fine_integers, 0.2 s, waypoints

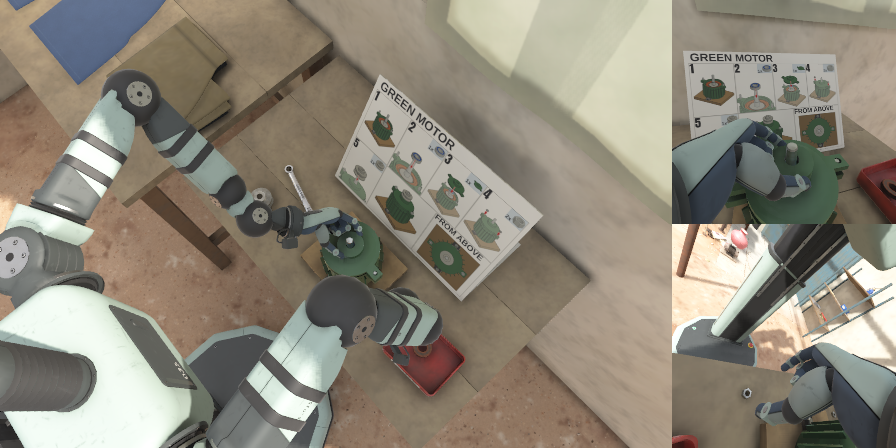R 367 -121 74, -5 3 -100, -78 62 5, 35, tips 13 7 105, 13 72 105, 5 37 62, -9 34 55. L 487 -2 153, 11 -76 -64, -99 -14 0, 30, tips 13 -10 105, 12 -68 105, 5 -38 53, -9 -36 47. Base. Camera 318 -271 1136, 17 30 -94, 75 -66 -8
36728,-12062,7392,13459,-28004,-689,3481,1264,672,10463,1256,7164,10542,548,3662,6222,-852,3351,5517,48739,-174,15252,18332,-16017,8574,3015,1290,-1013,10451,1155,-6803,10461,538,-3774,5258,-900,-3588,4657,0,0,0

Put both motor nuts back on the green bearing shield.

36734,-12060,7392,13461,-28003,-676,3457,1255,681,10464,1258,7180,10542,549,3663,6232,-857,3419,5485,48756,-245,14289,18329,-16008,8571,1512,1638,-5222,8948,2019,-2099,8296,538,-3776,5250,-903,-3591,4650,9,4,1
